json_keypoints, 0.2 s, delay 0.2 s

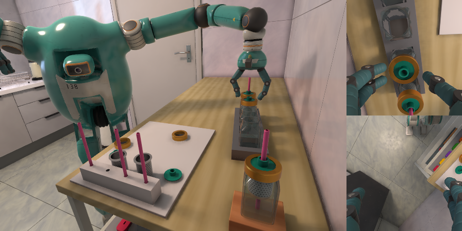R 395 -193 302, 0 0 -100, 0 100 0, 126, tips 0 -75 146, 12 74 147, -12 74 147. L 424 587 137, 0 0 -100, -72 -70 -1, 58, tips 0 39 145, 12 -37 147, -12 -36 146. Base. Camera 981 178 337, -90 20 -38, 25 96 -8
{"right": {"points": [394.5, -193.5, 422.4, 394.5, -266.5, 302.3, 394.6, -120.4, 302.5], "thumb": [0.0, -74.9, 145.6], "index": [11.5, 73.6, 146.7], "middle": [-11.5, 73.6, 146.7]}, "left": {"points": [423.2, 586.5, 256.6, 395.7, 559.9, 136.3, 451.8, 614.2, 136.8], "thumb": [0.0, 38.8, 145.2], "index": [11.5, -36.7, 146.5], "middle": [-11.5, -36.0, 146.4]}, "base": [0.0, 0.0, 0.000]}

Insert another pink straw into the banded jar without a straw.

{"right": {"points": [394.6, -193.4, 422.5, 394.7, -266.3, 302.4, 394.7, -120.2, 302.6]}, "left": {"points": [427.4, 576.3, 270.1, 408.2, 556.9, 149.9, 447.4, 596.5, 150.2], "thumb": [0.0, 26.4, 145.2], "index": [11.5, -25.0, 146.5], "middle": [-11.5, -24.7, 146.4]}}
